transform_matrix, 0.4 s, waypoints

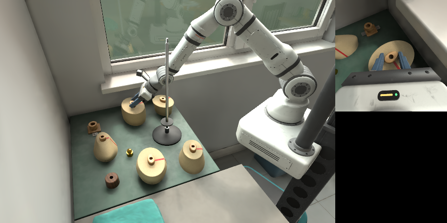R 613 431 95, 50 52 -69, 72 -69 0, 40. Base. Camera -158 886 721, 59 -53 -61, -66 -75 0
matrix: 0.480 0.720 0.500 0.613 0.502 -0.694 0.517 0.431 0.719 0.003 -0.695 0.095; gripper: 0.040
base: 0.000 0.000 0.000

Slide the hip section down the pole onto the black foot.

matrix: 0.409 0.807 0.425 0.559 0.556 -0.590 0.585 0.428 0.723 -0.003 -0.690 0.214; gripper: 0.030
